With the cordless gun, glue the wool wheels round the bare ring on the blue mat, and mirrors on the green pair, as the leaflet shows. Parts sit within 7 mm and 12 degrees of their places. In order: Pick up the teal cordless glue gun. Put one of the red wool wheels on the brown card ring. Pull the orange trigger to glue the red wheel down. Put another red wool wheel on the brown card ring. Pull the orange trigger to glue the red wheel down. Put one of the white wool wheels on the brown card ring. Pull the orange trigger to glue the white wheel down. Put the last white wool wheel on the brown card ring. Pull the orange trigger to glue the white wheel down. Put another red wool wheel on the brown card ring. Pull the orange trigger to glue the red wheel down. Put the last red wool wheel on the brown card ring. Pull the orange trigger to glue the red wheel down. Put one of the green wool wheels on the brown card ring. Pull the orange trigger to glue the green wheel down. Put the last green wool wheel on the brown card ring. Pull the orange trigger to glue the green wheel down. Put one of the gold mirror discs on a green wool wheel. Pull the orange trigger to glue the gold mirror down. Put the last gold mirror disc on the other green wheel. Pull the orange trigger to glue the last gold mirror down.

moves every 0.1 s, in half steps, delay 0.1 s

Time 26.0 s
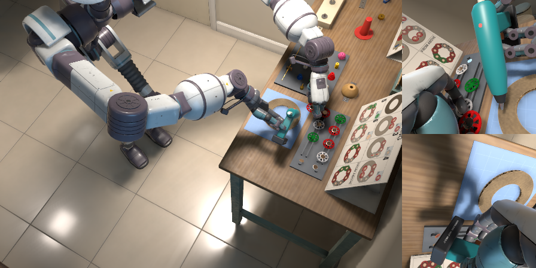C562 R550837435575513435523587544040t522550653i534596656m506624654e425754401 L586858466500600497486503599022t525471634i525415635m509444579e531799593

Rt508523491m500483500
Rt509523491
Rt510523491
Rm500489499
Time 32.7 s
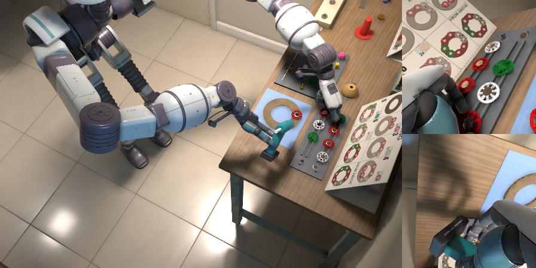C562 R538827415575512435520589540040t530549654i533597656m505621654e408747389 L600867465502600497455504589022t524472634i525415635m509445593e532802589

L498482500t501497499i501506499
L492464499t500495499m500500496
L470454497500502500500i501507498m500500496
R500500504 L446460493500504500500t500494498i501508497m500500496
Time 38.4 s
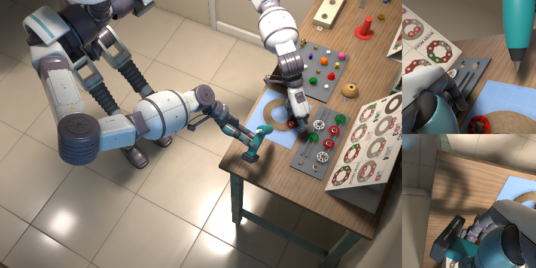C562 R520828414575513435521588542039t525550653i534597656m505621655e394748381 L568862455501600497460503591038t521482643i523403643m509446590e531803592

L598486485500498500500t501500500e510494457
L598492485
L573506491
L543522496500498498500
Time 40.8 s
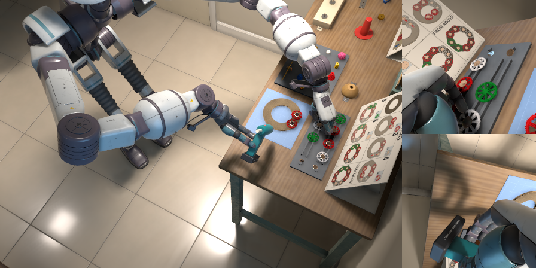C562 R520828414575513435521588543039t525550653i534597656m505621655e394748381 L592867451502600497458504591022t524471634i525413636m508446593e532805580

L485460507500498500500t501496499i501504499
L458452520500492500500m500500496
R497498506 L430460536500488500500t500496499i501505499m500500496e496476564
R494506526 L411476546500484500500t500495499m500500496e491478578
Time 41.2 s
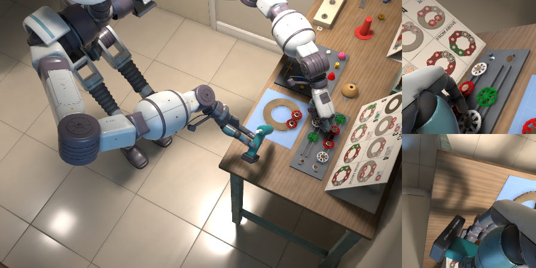C562 R520828413575513435521588543039t525550653i534597656m505621655e394748381 L588861453502600497456503590021t525471633i526414635m508446589e532803583

R492514549 L403492549500484500500t500494499i501506498m500500496e487482573
R500526562 L401502549500484502500e486486567
R511530561500500498500 L405502546500484502500t500493498i500508497m501499497
R516534550 L418504541502486502500
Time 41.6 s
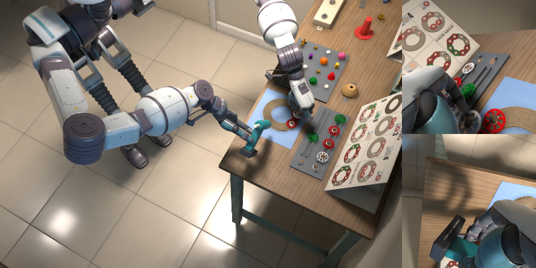C562 R519831422575513435521588543039t525550653i534597656m505621655e398750383 L569858462503600496446505584021t524471634i526414635m508446584e530799599

R515524533 L435500530502490502500t500492497i501509497m500499497
R511514517 L462500519
hold
R500500500502498500500
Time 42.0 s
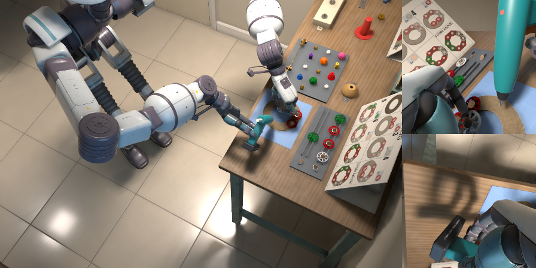C562 R522837429575513435522588543039t525550653i534597656m505621655e405756386 L556858469503600497440504580021t524471634i525414635m509444580e527798606

hold
Lm500500499
Rt504523491m500491499
Rm500486499
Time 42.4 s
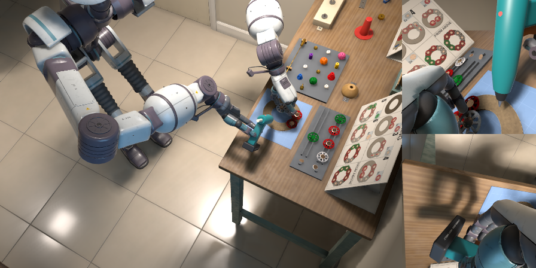C562 R522837429575513436521587543039t525550653i534597656m505621655e404756386 L555859469502600497440503580021t524471633i525414635m509444580e527798606

Rt503523491
Rm501488500
Rm501485499
Rm501484499
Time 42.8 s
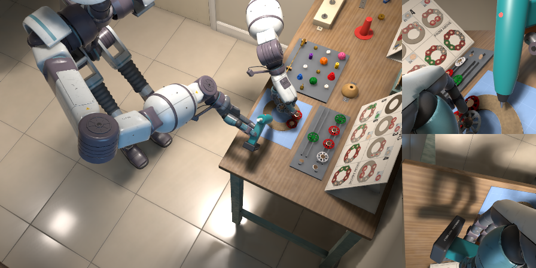C562 R522837429575513436521588543033t524550653i533597656m506609655e404756386 L555859469502600497440503580021t524471633i525414635m509444579e527798606

Rt505523491m501484498
hold
hold
Rm499506499
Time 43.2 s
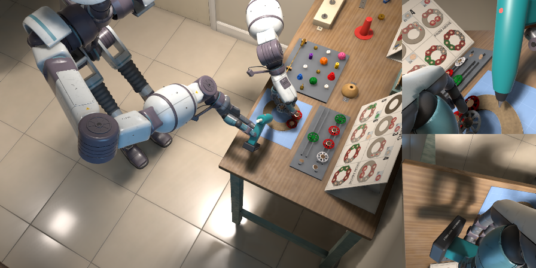C562 R522837429575513436521588543031t525548654i533596656m506604655e404756386 L555859469502600497440503580021t524471633i525414635m509444579e527798606

Rt502525490m499509499
Rm499511499
Rm500503499
Rt506523491m500494500
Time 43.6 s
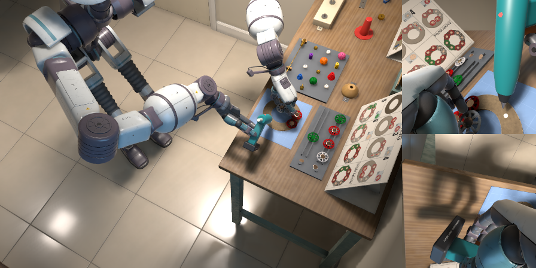C562 R522837429575513436521588543036t522549654i533596656m505616654e404756386 L555859469502600497440503580021t524471633i525414635m509444579e527798606

Rt508523491m500504500
Rt509523491m500509500
Rt509523491m500515499
Rm500506500
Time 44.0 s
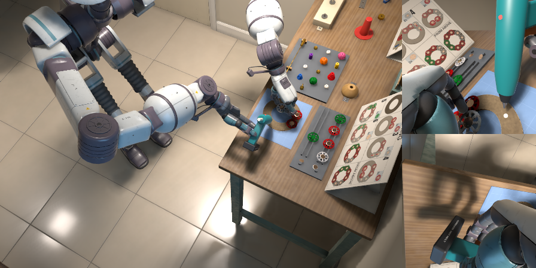C562 R522837429575513436521588543038t523549654i533596656m505619654e404756386 L555859469502600497440503580021t524471633i525414635m509444579e527798606

Rm500498500
Rm500494500
hold
hold
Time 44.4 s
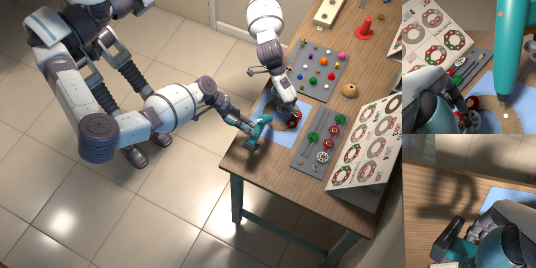C562 R522837429575513436521588543040t525549654i533596656m505622653e404756386 L555859469502600497440503580021t524471633i525414635m509444579e527798606

hold
hold
R488482481 L477506484
R478466460e457466482 L457512468498498500500
R476458436498500500500 L440520456
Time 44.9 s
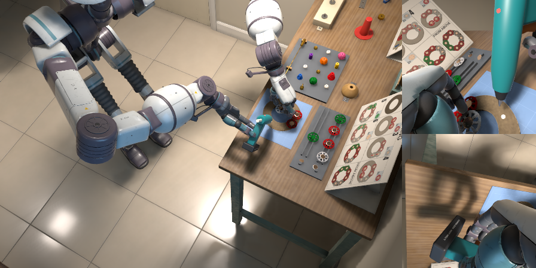C562 R520834426575513436521588543039t525549654i533596656m505622653e400753384 L551860466502600497440504580021t524471633i525414635m509444579e528800604

R481466424 L443524459500498498500
R489474425498502502500 L461534470
R494480435498502502500 L485538487e499516486
R497488464 L500532500
